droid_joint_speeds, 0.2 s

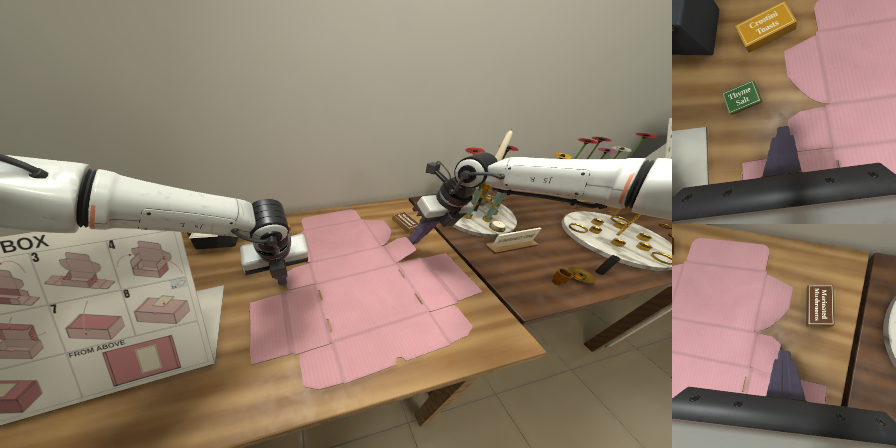R joints 103 50 -117 80 -77 56 16, 600 -317 52, 29 16 -94, 18 -98 -11, 0. L joints 106 12 -125 89 -92 58 87, 544 67 15, 31 6 -95, 15 -99 -1, 0. Torso joints 307. Camera 154 -13 489, 78 -12 -62, -16 -99 0

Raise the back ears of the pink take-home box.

[-0.30, 0.07, 0.39, -0.38, 0.79, 0.14, -0.82, 1.00, 0.00, 0.00, 0.00, -0.01, 0.00, 0.00, -0.01, 1.00, 0.000]
